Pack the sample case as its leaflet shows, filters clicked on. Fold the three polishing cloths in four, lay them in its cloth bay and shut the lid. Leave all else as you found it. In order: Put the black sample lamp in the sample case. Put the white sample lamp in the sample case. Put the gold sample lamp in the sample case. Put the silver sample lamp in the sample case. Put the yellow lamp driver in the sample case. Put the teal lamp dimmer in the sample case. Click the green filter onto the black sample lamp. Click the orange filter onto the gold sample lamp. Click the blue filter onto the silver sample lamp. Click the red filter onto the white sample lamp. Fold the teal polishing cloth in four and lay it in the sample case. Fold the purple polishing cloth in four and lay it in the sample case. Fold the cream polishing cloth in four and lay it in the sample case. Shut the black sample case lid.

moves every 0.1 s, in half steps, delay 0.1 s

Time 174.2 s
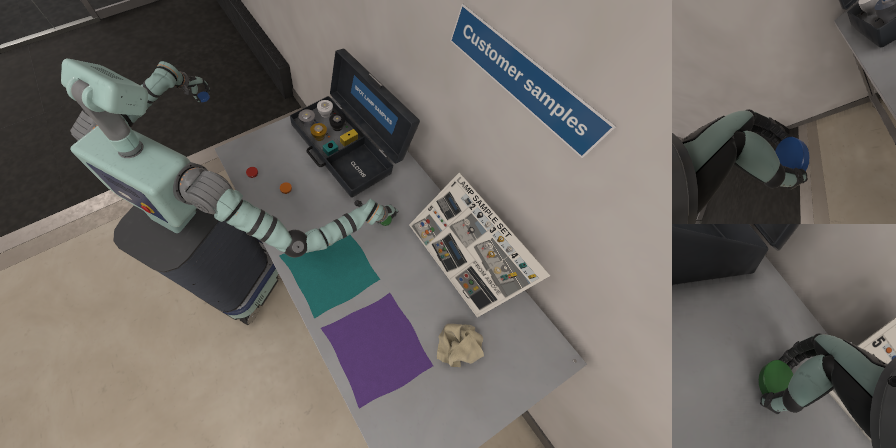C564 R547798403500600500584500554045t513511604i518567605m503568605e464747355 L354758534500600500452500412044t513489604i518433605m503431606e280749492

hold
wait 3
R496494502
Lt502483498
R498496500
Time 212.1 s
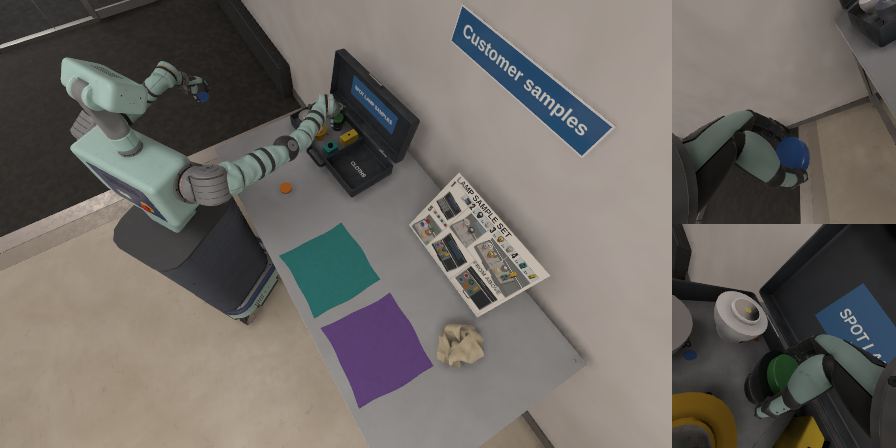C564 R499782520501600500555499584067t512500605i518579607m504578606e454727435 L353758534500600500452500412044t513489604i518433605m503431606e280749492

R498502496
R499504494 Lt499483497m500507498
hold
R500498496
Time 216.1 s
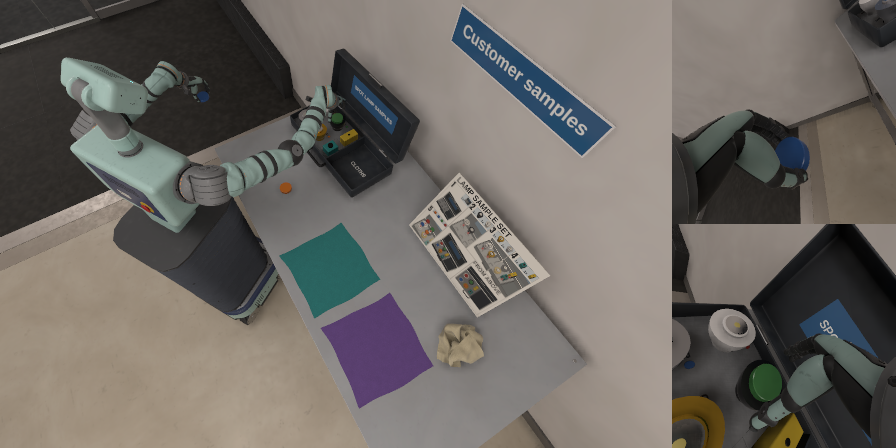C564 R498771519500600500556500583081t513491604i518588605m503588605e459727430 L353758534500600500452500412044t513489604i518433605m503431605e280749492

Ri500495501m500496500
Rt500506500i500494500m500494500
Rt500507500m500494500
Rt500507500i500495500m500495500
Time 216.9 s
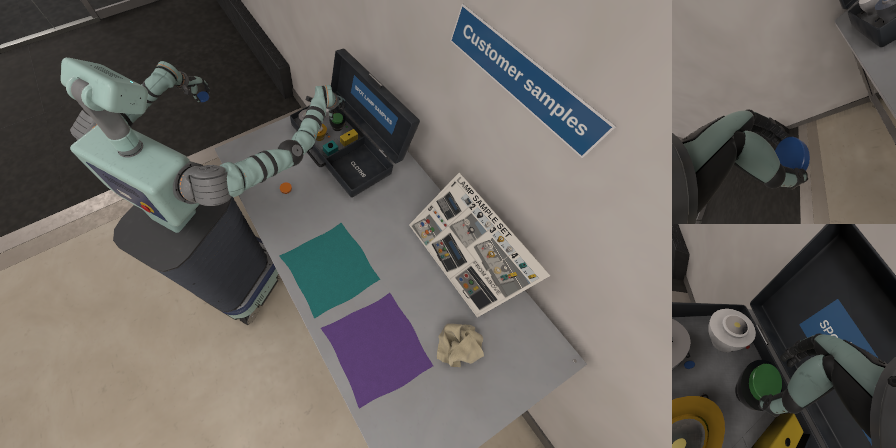C564 R498771519500600500556500583053t513510604i518574605m503575605e459727430 L353758534500600500452500412044t513489604i518433605m503431605e280749492

Rt500504500i500495500m500495500
Rt500504500i500495500m500495500
Ri500495500m500495500
Rt500503500i500495500m500495500
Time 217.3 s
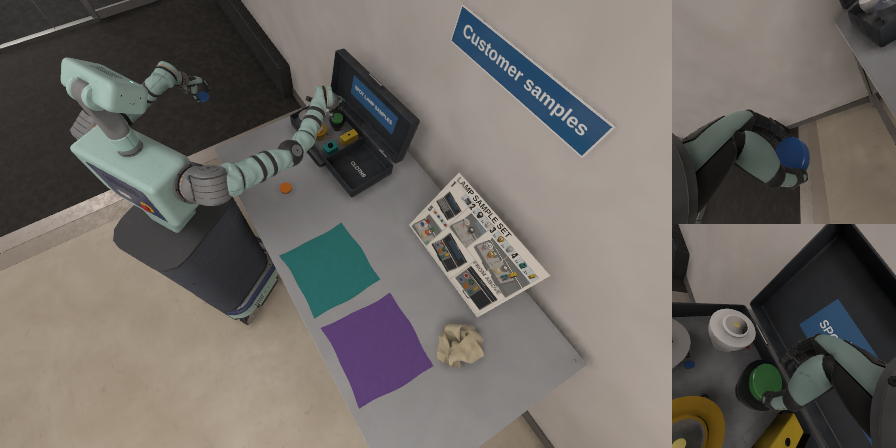C564 R498771519500600500556500583042t513514604i518568605m504569605e459727430 L353758534500600500452500412044t513489604i518433605m503431605e280749492

Rt500503500i500495500m500495500
Rt500503500i500495500m500495500
Rt500503500i500495500m500495500
Rt500503500i500495500m500495500
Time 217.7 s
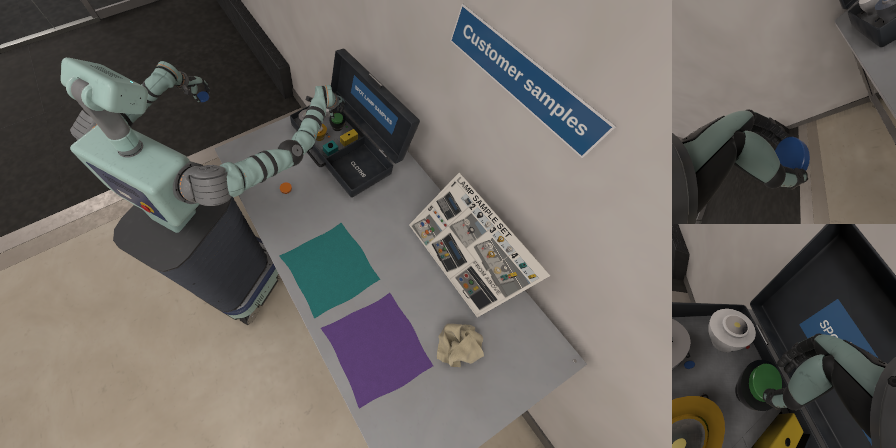C564 R498771519500600500556500583033t513517604i518562605m504563605e459727430 L353758534500600500452500412044t513489604i518433605m503431605e280749492

Rt500503500i500495500m500495500
Rt500503500i500495500m500495500
Rt500503500i500495500m500495500
Rt500503500i500495500m500495500
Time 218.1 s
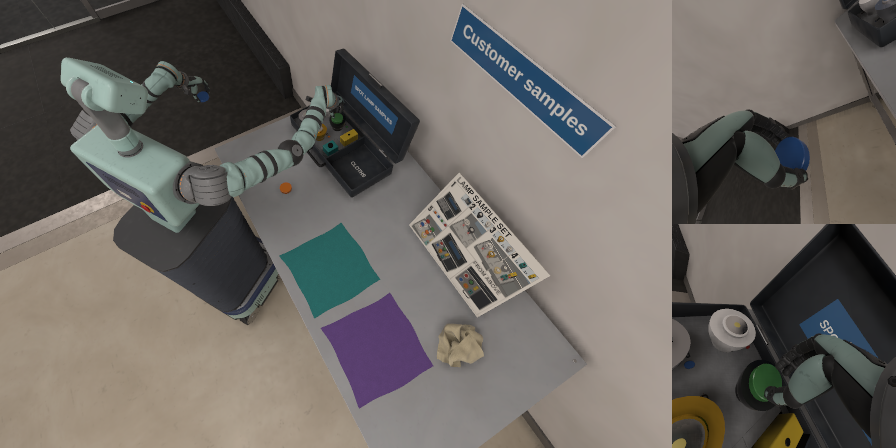C564 R498771519500600500556500583024t513520604i518556605m504557605e459727430 L353758534500600500452500412044t513489604i518433605m503431605e280749492

Rt500504500i500495500m500495500
Ri500495500m500495500
Rt500504500i500495500m500495500
Rt500504500i500495500m500495500
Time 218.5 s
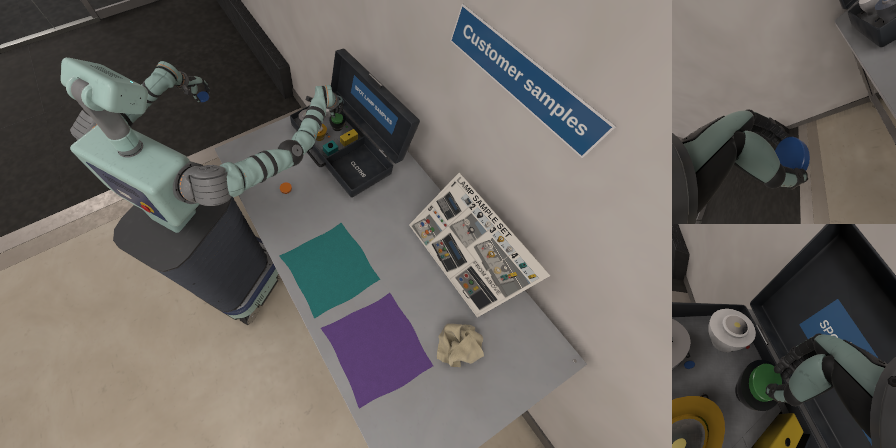C564 R498771519500600500556500583014t513524604i518550606m504551605e459727430 L353758534500600500452500412044t513489604i518433605m503431605e280749492

Rt500504500i500496500m500495500
Rt500504500
Rt500504500
Rt500504500
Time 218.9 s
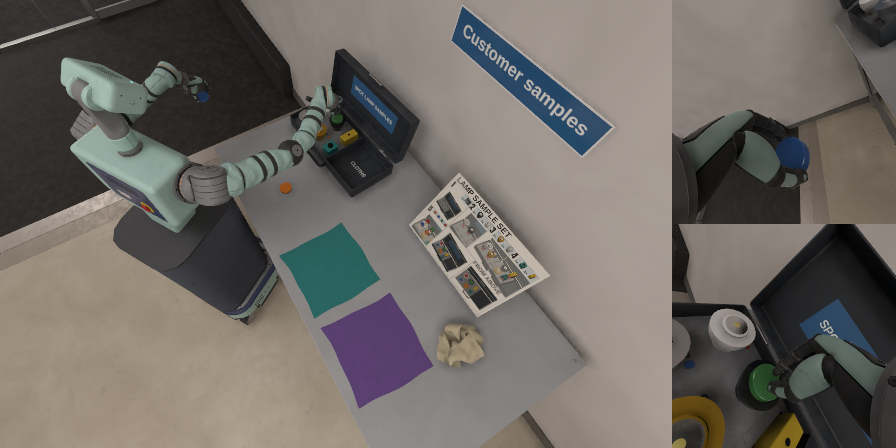C564 R498771519500600500556500583006t513529604i518547606m504547605e459727430 L353758534500600500452500412044t513489604i518433605m503431605e280749492

Rt500502499i500498499m500499499
Rt500506498i500495498m500498499
Rt499500500i500499500m499500500
Rt500503500i500499500m500499500
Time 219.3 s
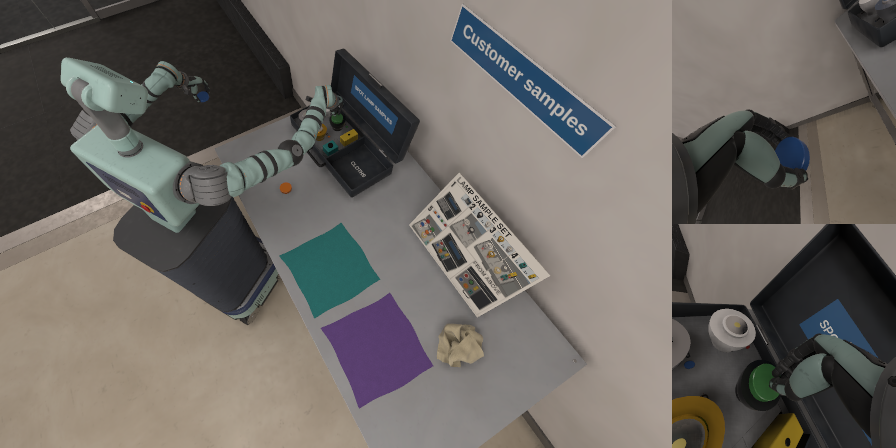C564 R498771519500600500556500583000t513532604i518544605m503546605e459727430 L353758534500600500452500412044t513489604i518433605m503431605e280749492

Rt500506499i500497499m500498500
Rt501509497i500495498m501497499
Rt500498501i500503501m500502501
Ri500503501m500503501
hold
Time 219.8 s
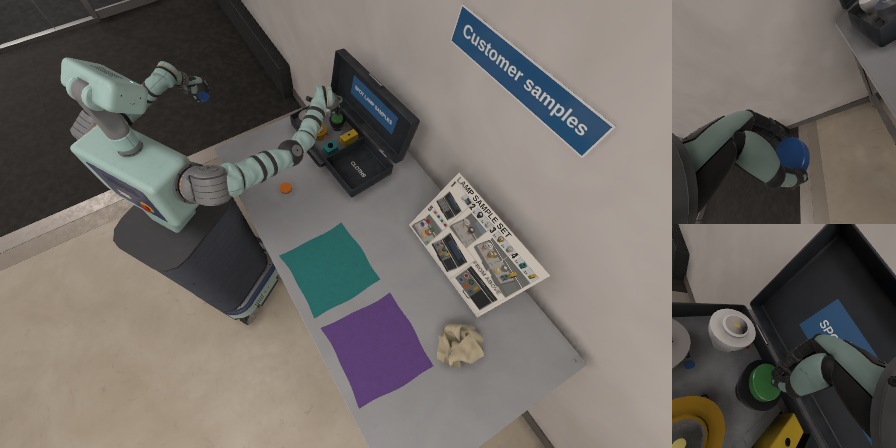C564 R498771519500600500556500583000t513535604i518545605m504545605e459727430 L353758534500600500452500412044t513489604i518433605m503431605e280749492

hold
R498498498
R498500498
R498504498
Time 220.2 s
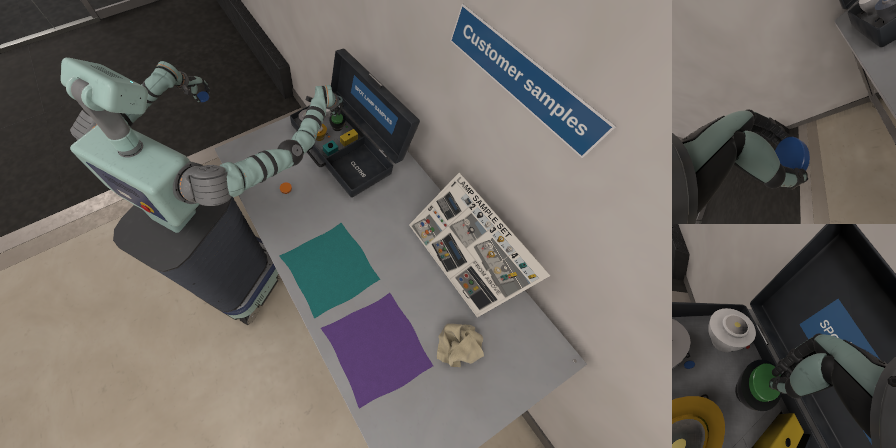C564 R498771519500600500556500583002t513532604i518546605m504547605e458727431 L353758534500600500452500412044t513489604i518433605m503431605e280749492

R498506498
R498506498
R498506496500502500500
R498508496
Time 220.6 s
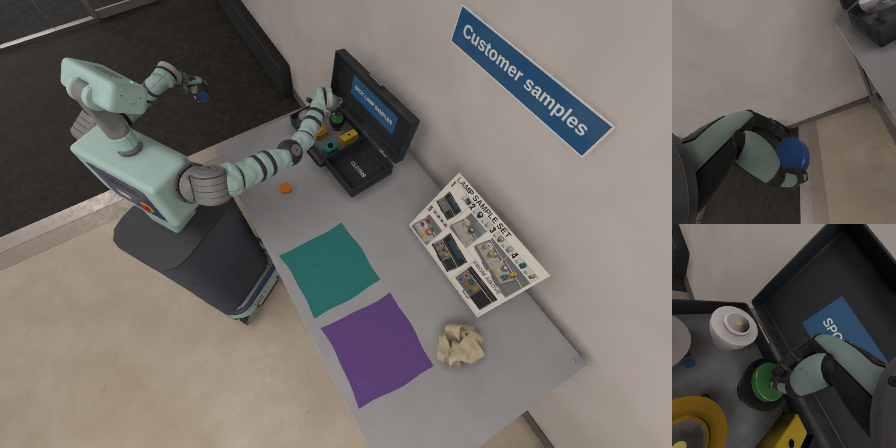C564 R498773519500600500556500583002t513532604i518546605m504547605e458727431 L353758534500600500452500412044t513489604i518433605m503431605e280749492

R498506498
R498504498
R498502496
R498502496
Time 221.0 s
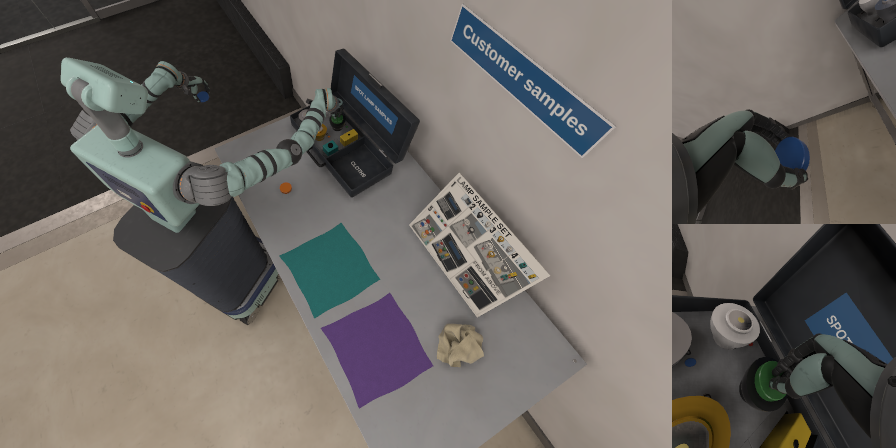C564 R498775519500600500557500582002t513532604i518546605m504547605e457728431 L353758534500600500452500412044t513489604i518433605m503431605e280749492

hold
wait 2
R498504496
R498508496
R498514496t500499500i500501500
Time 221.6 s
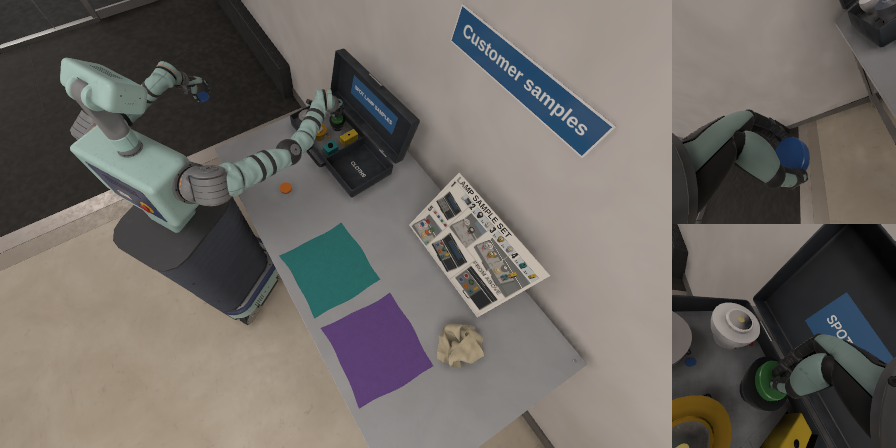C564 R498775519500600500557500582002t513532604i518546605m504547605e457728432 L353758534500600500452500412044t513489604i518433605m503431605e280749492

R498516496
R500518496
R500520496
hold
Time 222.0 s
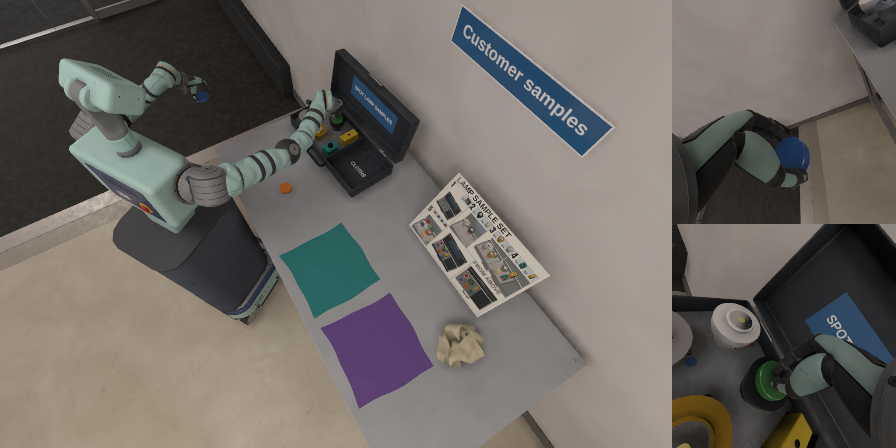C564 R498775519501600501557499582002t513532604i518546605m504547605e457727432 L353758534500600500452500412044t513489604i518433605m503431605e280749492

R500520496
hold
R501522494
hold
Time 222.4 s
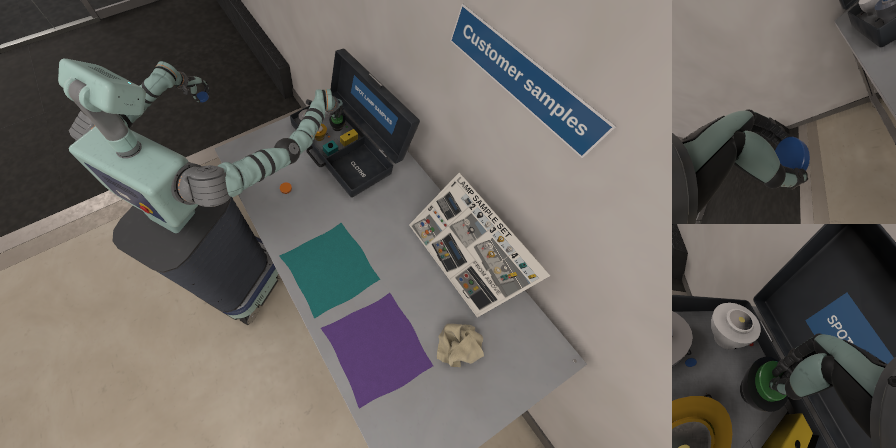C564 R498775520501600501556499583002t513532604i518546605m504546605e456727433 L353758534500600500452500412044t513489604i518433605m503431605e280749492

hold
Rt500500501
hold
Ri500502501
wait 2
Rt500498500
hold
Rm499501501
hold
R501526494
R501530494
R501532494t501499501 Lt502482497m500506500
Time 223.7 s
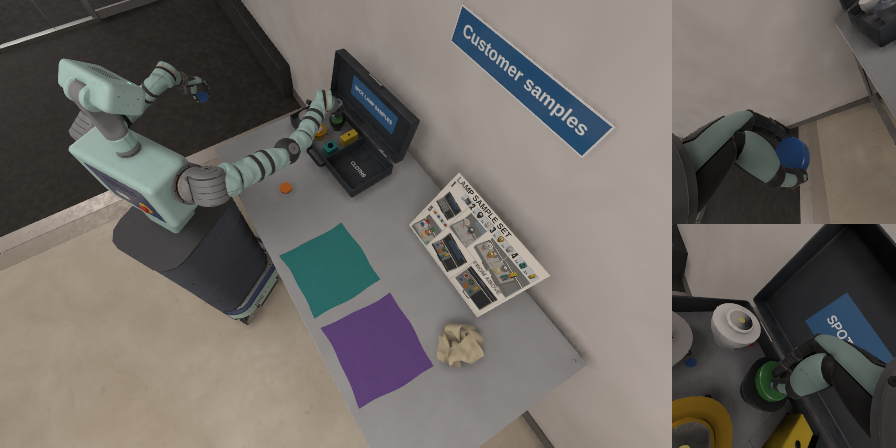C564 R498775520501600501557499582001t512532604i517546605m503546605e456727433 L353758534500600500452501412044t513489604i518433605m503431605e280749492

R501534494m500502501
R501536494t501498501i501502500
hold
R502538496m501501501
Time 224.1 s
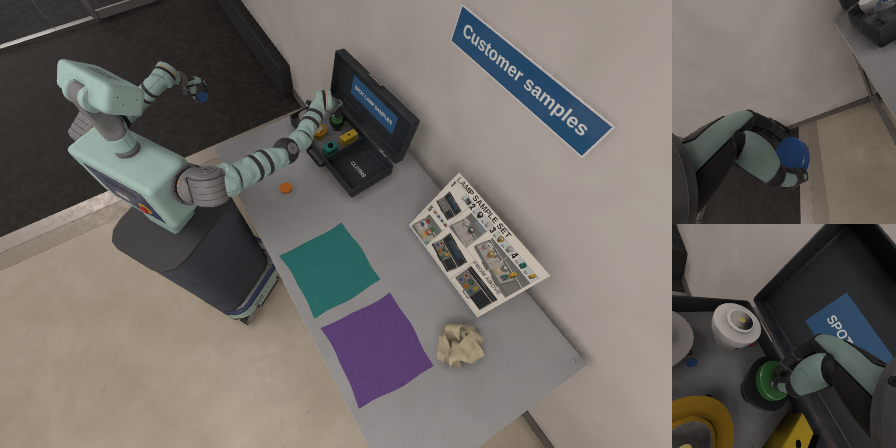C564 R498775519501600501557498582001t512533604i518547605m503547605e456727433 L352758534501600501452501412044t514489604i518433605m503431606e280749492

Rt502496501
R502540496i500501501
hold
Rt502496501
hold
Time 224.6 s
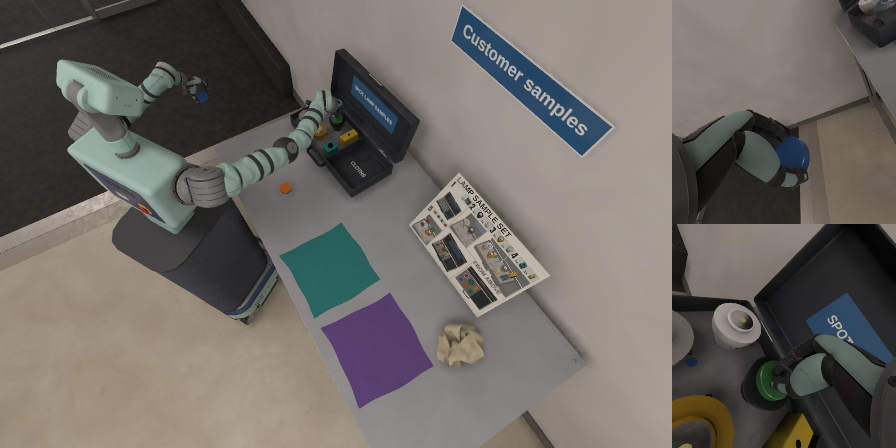C564 R498775520501600501556498583001t512533604i518546605m504546605e456726433 L352758534501600501452501412044t514489604i518433605m503431606e280749492

Rt502496501
hold
Rt503496502i500502501
Rm499502502
Lt500483497
hold
Rm500503501
hold
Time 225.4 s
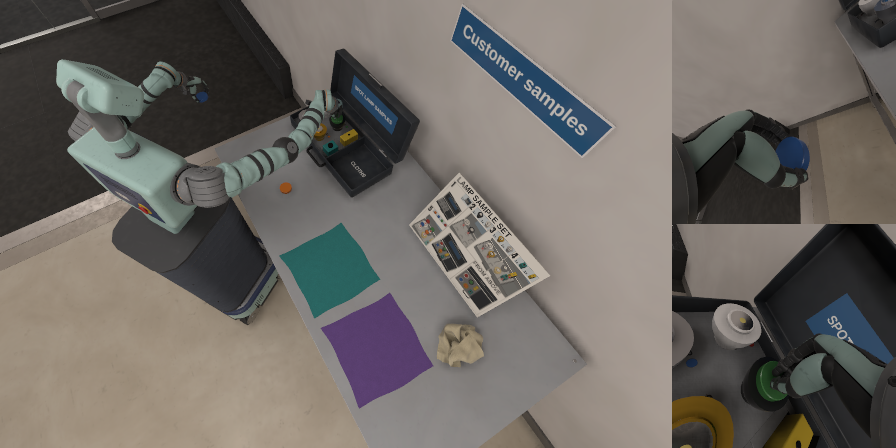C564 R498775520501600501556498583001t512533604i518546606m503546605e456727433 L352758534501600501452501412044t513489604i518433605m503431606e280749492

hold
R503532494t504495501
R503524494496500502500i500502500
R502516496t504494501i500502500
R502510496496500502500
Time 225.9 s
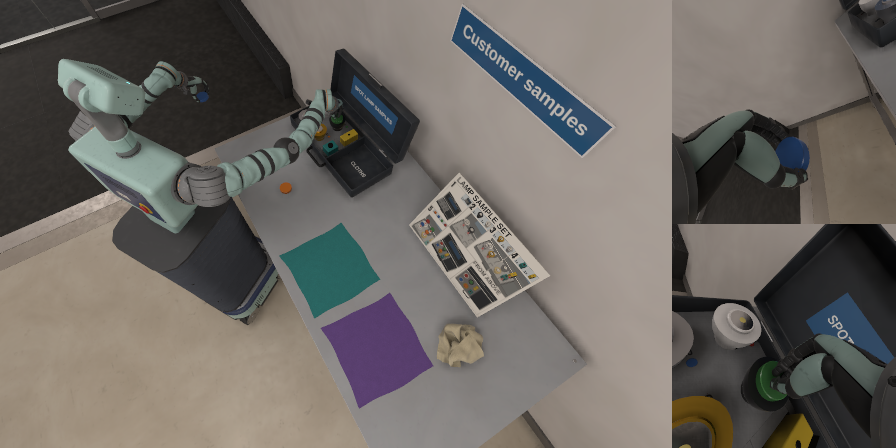C564 R498775520500600500556500583002t512532604i518546605m504546605e456727433 L353758534500600500452500412044t513489604i518433605m503431606e280749492

R505502494t504495502
R504496496498500502500t504492502i500507501m499507502
R502496496t503486501i500513500m499513501
Rt501480500i500515500m500520500
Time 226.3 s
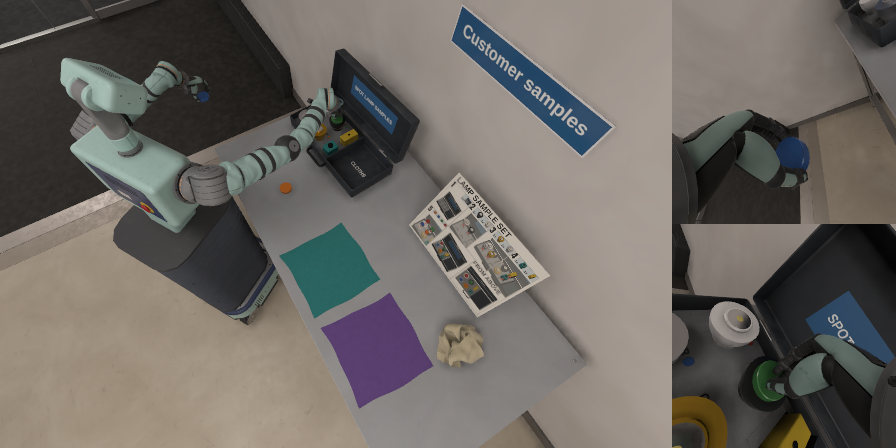C564 R499775520499600498556502583014t516525606i518552606m503551606e456725434 L353758535500600500452500412044t513489604i518433605m503431606e280749492

Rt499478498i500515500m500525498
Rt497479497i500515500m501528496
Rt497485498i500517499m501524496
Rt497493500i500513500m500508500
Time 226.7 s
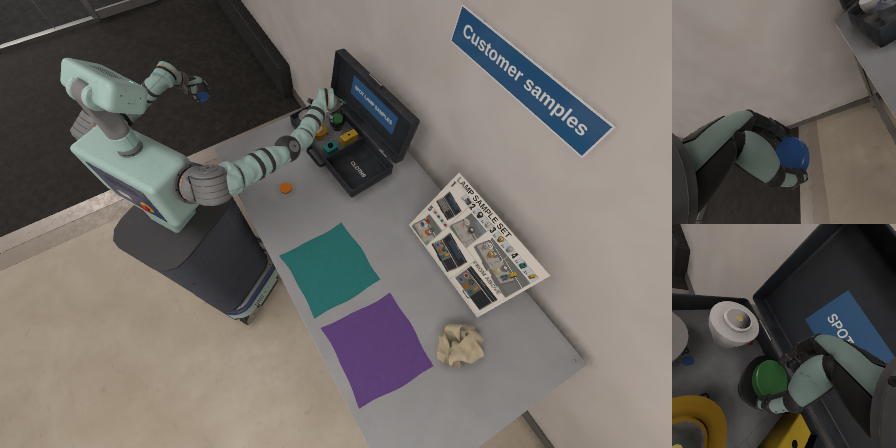C564 R499775520499600498556502583063t515501604i518572605m504582603e456725434 L353758534500600500452500412044t513489604i518433605m503431606e280749492

Rt498499501i500507500m500498502
Rm500494503
Rm500496501
hold
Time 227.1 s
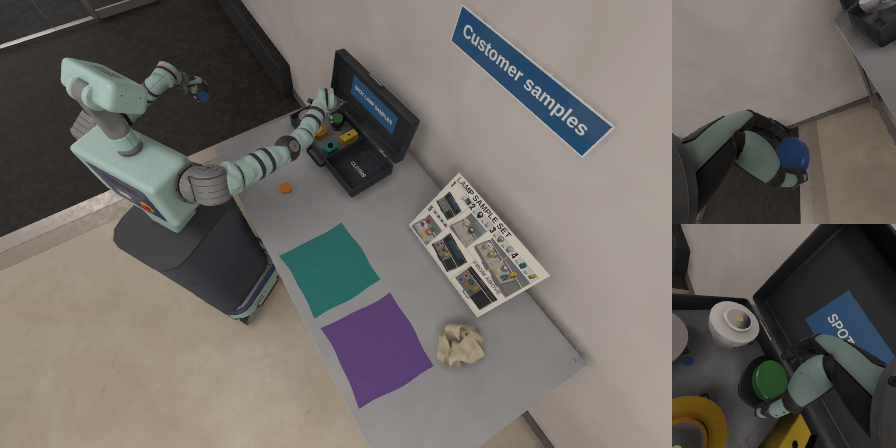C564 R499775520499600498556502583067t512500605i518579605m504580605e456725434 L353758534500600500452500412044t513489604i518433605m503431606e280749492

Rm500499500
hold
R496498496
R494506497502500498500
R494514497
R494510497502498498500
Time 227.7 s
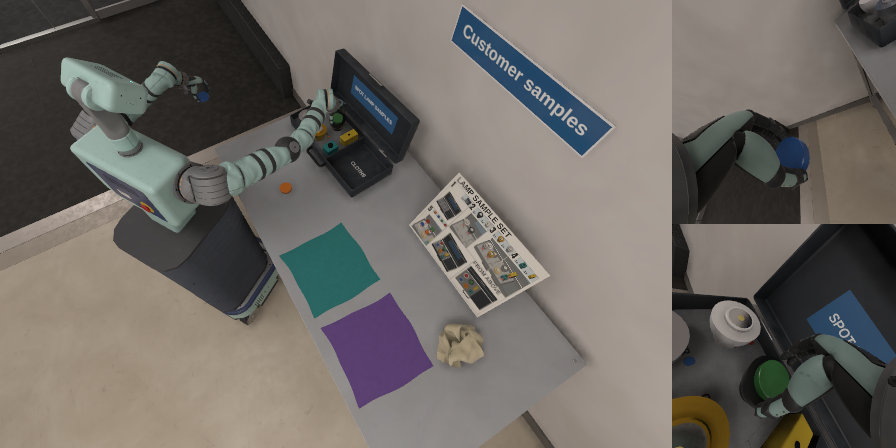C564 R499777520500600499556501583066t512500605i518579605m504579605e456727433 L353758534500600500452500412044t513489604i518433605m503431606e280749492

hold
hold
R498498496
hold
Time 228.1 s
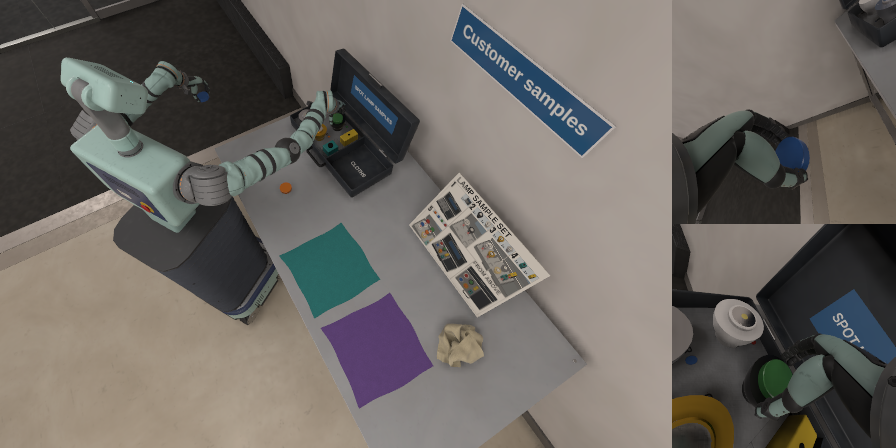C564 R498778520500600500556500583066t512500605i518579605m504579605e456727433 L353758534500600500452500412044t513489604i518433605m503431606e280749492

Rt500501500i500498500m500497500
Rt500503500i500496500m500495500
Ri500496500m500495500
Rt500503500i500496500m500495500
Rt500503500i500496500m500495500
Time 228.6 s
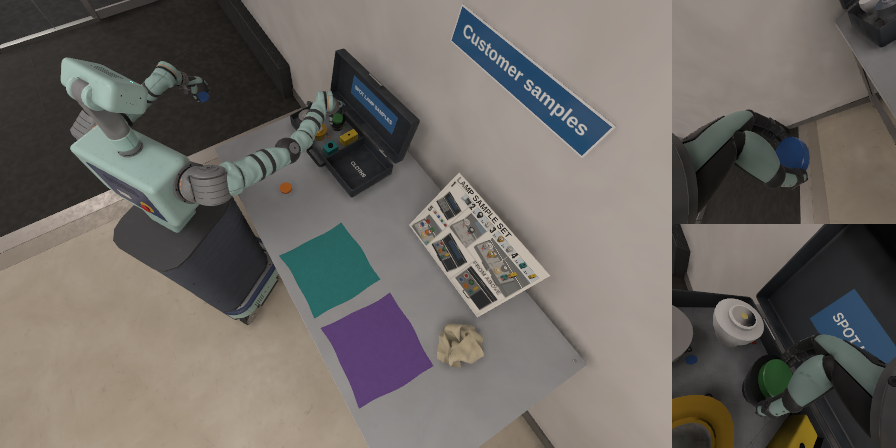C564 R498778520500600500556500583060t513502605i518575605m504574605e456727433 L353758534500600500452500412044t513489604i518433605m503431606e280749492

Rt500503500i500495500m500495500
Rt500503500i500496500m500495500
Rt500503500i500495500m500495500
Rt500503500i500495500m500495500
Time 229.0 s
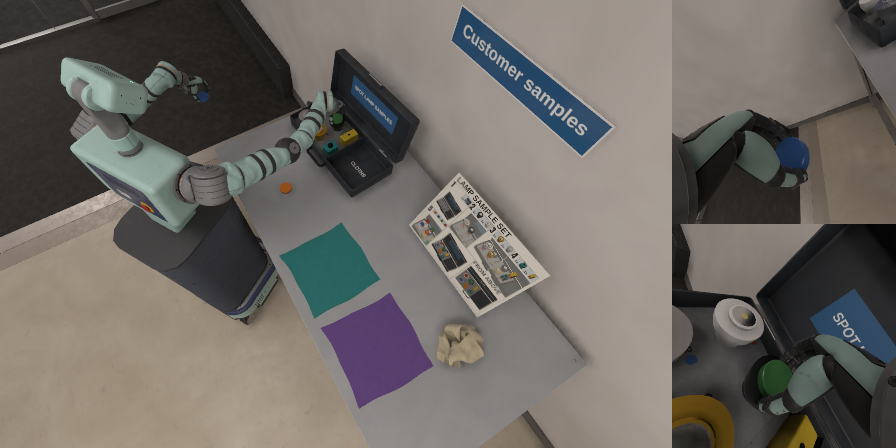C564 R498778520500600500556500583051t513506605i518570605m504569605e456727433 L353758534500600500452500412044t513489604i518433605m503431606e280749492

Rt500503500i500495500m500501500
Rt500504500i500495500m500501500
Rt500503500i500498500m500498500
Rt501509499i500494499m500495499
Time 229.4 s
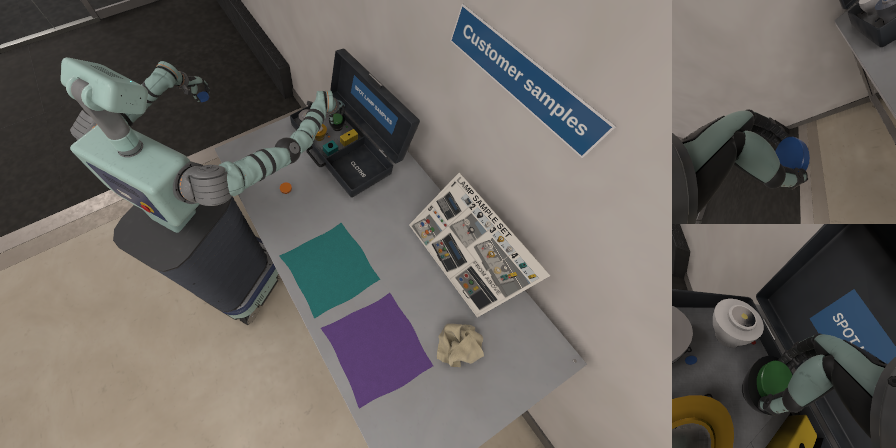C564 R498778520500600500556500583047t513508605i518567606m504568605e456727433 L353758534500600500452500412044t513489604i518433605m503431606e280749492

Rt501515498i499490498m500493499
Rt501516498i499489498
Rt501517498i499488498m500492499
hold
Rt500517498
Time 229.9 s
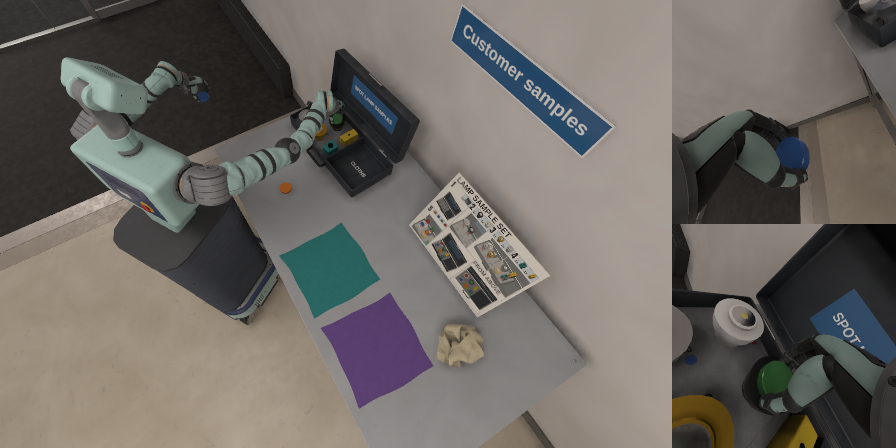C564 R498778520500600500556500583045t513509605i517566605m503567605e456727433 L353758534500600500452500412044t513489604i518433605m503431606e280749492

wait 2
R498494496
R498490496
R498488496
hold
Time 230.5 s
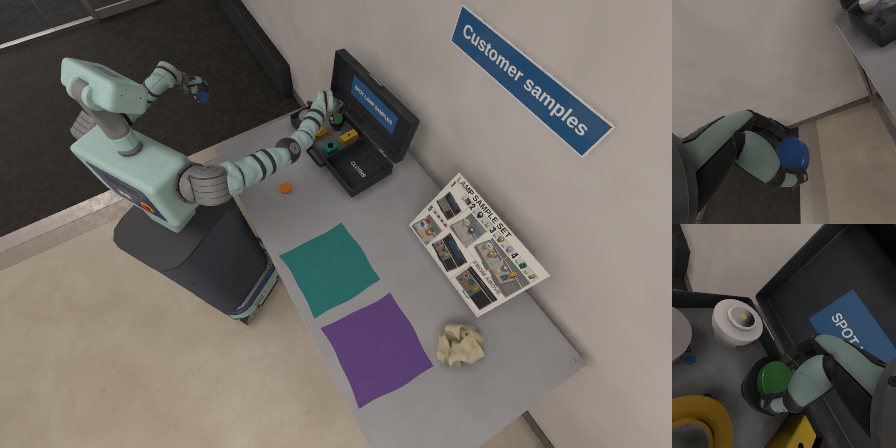C564 R499777520500600500556500583045t513509605i517566605m503566605e456727433 L353758534500600500452500412044t513489604i518433605m503431606e280749492

R496494496
hold
R498496496
hold
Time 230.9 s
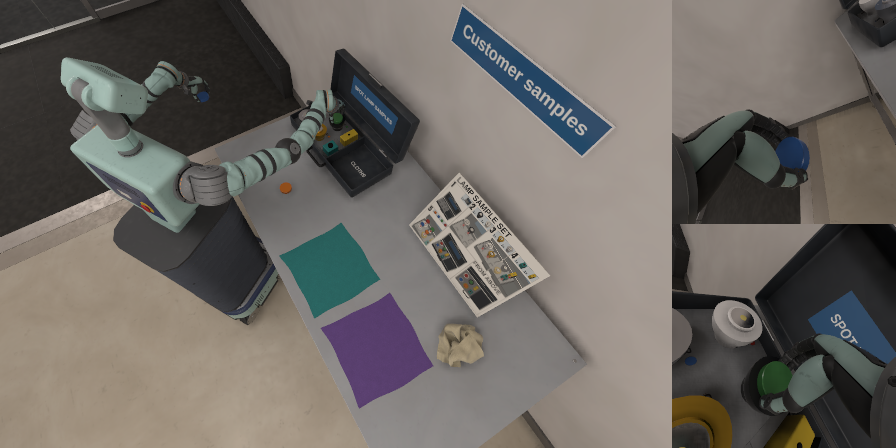C564 R499777520500600500556500583045t513509605i517566605m503566605e456727432 L353758534500600500452500412044t513489604i518433605m503431606e280749492

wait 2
R498498496
R498500496
R496502498
hold
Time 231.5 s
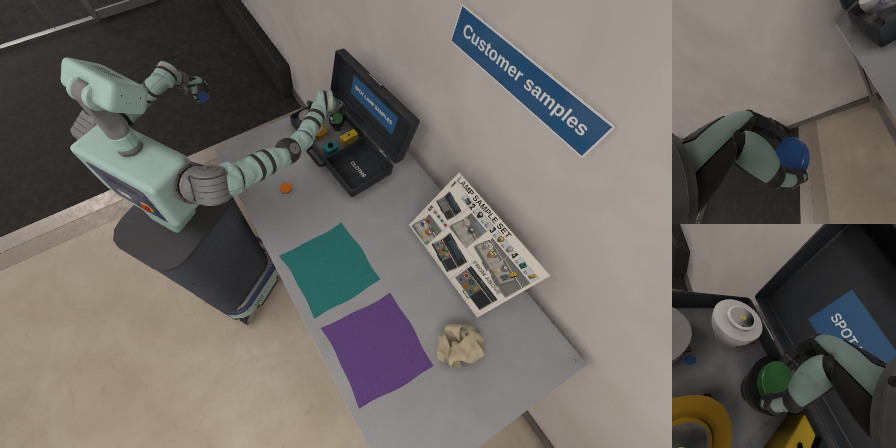C564 R499777520500600500556500583045t513509605i517566605m503566605e456727433 L353758534500600500452500412044t513489604i518433605m503431606e280749492

R498498496
R498498496
hold
hold
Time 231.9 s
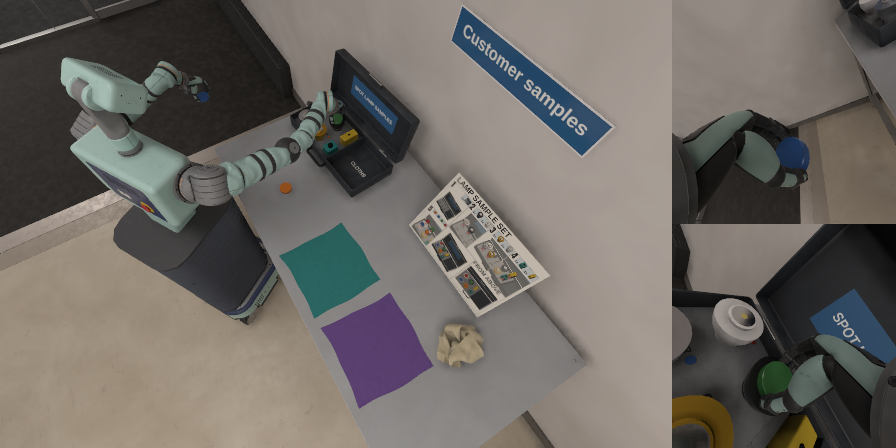C564 R499778520500600500556500583045t513509605i517566605m503566605e456727433 L353758534500600500452500412044t513489604i518433605m503431606e280749492

Rt500513499i500491499m501495499
Rt500504500i500497500m500498500
Rt500499500i500501500m500501500
Rt500499500i500501500
Rt500498500i500502500m500502500
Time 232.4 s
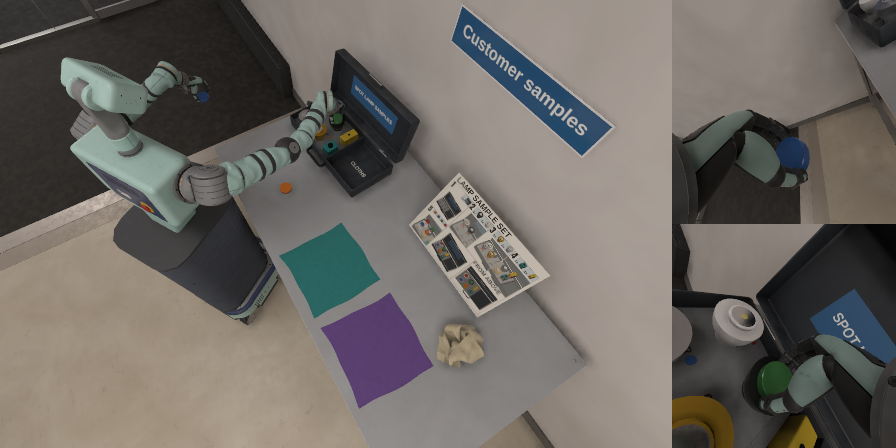C564 R499778520500600500556500583048t512507605i518567605m503568605e456727433 L353758534500600500452500412044t513489604i518433605m503431606e280749492

Rt500498500i500502500m500503500
Rt500495500i500507500m500507500
Rt500492500i500510500m500512500
Rt500494500m500509500
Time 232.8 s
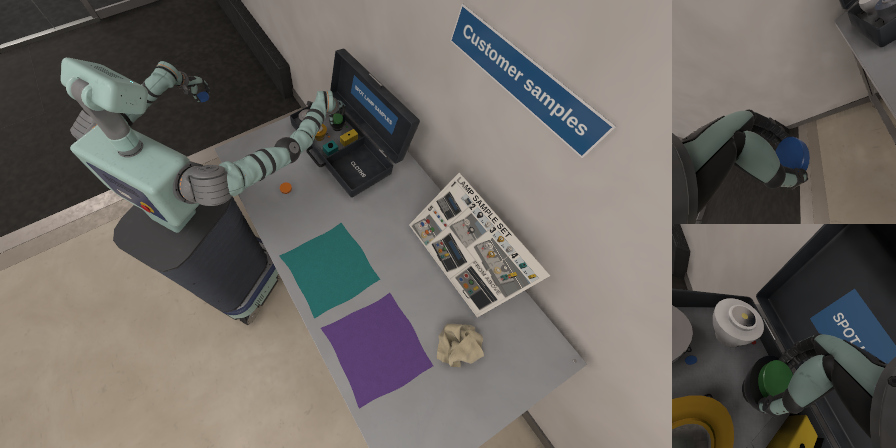C564 R498778520500600500556500583059t512503605i518574605m503575606e456727433 L353758534500600500452500412044t513489604i518433605m503431606e280749492

Rt500497500m500504500
hold
hold
R498480496
R497464494
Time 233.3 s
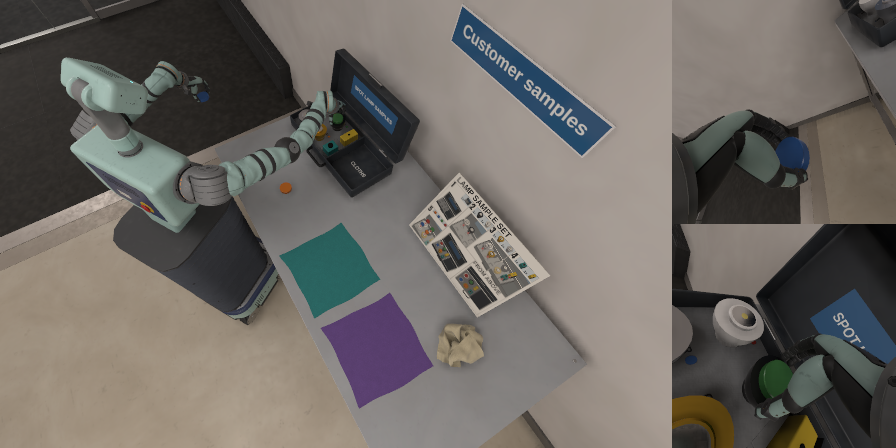C564 R499777520500600500556500583067t512499605i518578605m503579606e456727433 L353758534500600500452500412044t513489604i518433605m503431606e280749492

R486454480500498500500
R474450465500496500500
R461458446500496502500
R451472432500496502500
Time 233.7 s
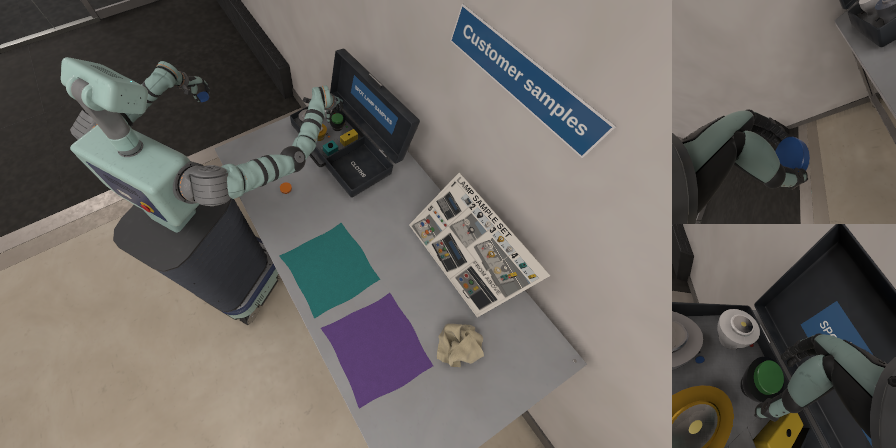C564 R493767513500600500554500584067t512499605i518578605m503579606e462733422 L353758534500600500452500412044t513489604i518433605m503431606e280749492

R447486426500494502500
R448494424500494502500e518536425
R450500424500494502500
R450502424500492502500
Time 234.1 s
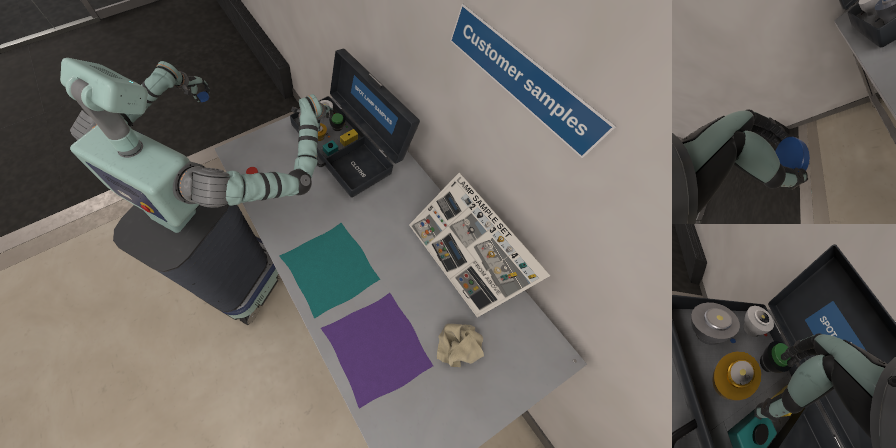C564 R482766497500600501551499586067t512499605i518578605m503579606e466743405 L353758534500600500452500412044t513489604i518433605m503431606e280749492

R452504423498492502500
R452506423498494502500
R452508423498494502500
R452508423498494502500
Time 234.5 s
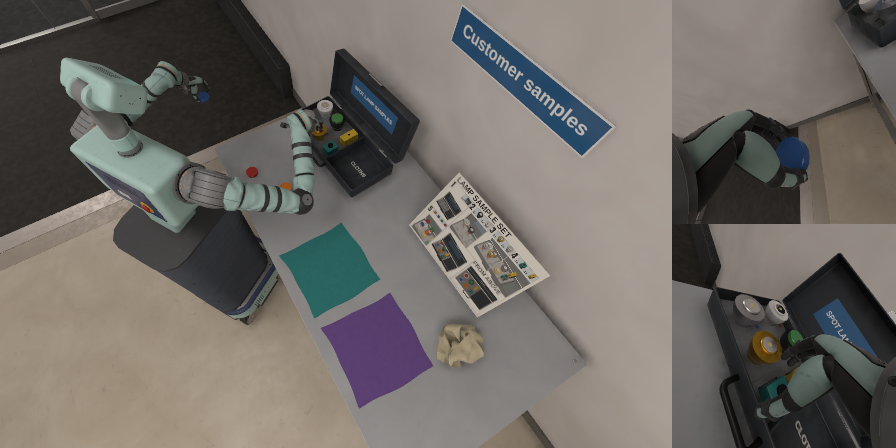C564 R472768481500600501546499589067t512499605i518578605m503579606e467748389 L353758534500600500452500412044t513489604i518433605m503431606e280749492

R452510423500494502500
R452512425500492502500
R449514426498492502500 Lt500483497m501507498
R449516426498494502500
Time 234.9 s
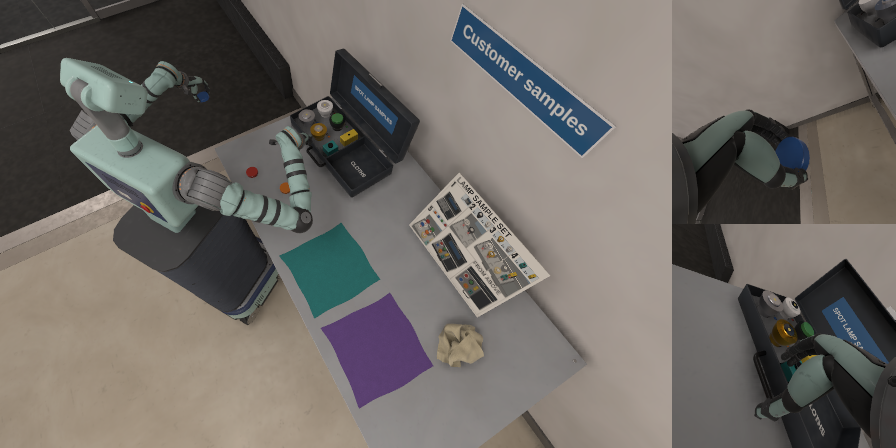C564 R462771464500600501542499591067t512499605i518578605m503579606e466750373 L353758534500600500452500412044t513489604i518433605m503431606e280749492

R447520430500494500500e479514435
R447526434e471518437
R448536438e466518440
R452544445e462518442
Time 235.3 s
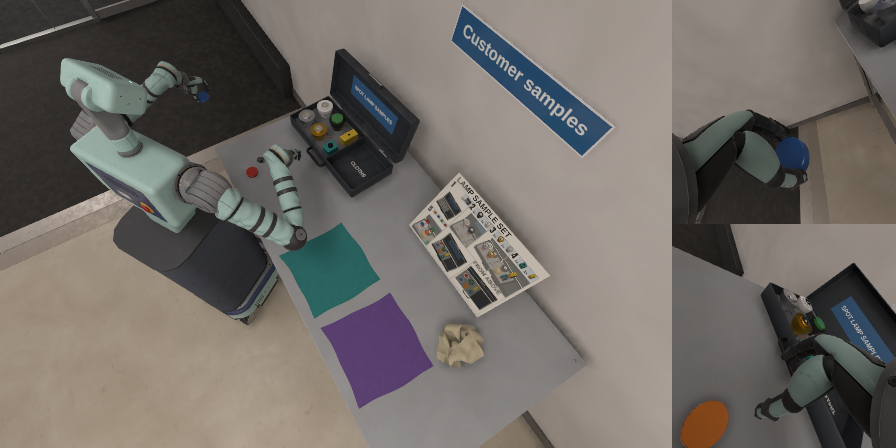C564 R451777450501600501539499592067t512499605i518578605m503579606e460753359 L353758534500600500452500412044t513489604i518433605m504431605e280749492

R457546451e461516450
R466540462e464512458
R475530473e475508471
R484518482e484504482
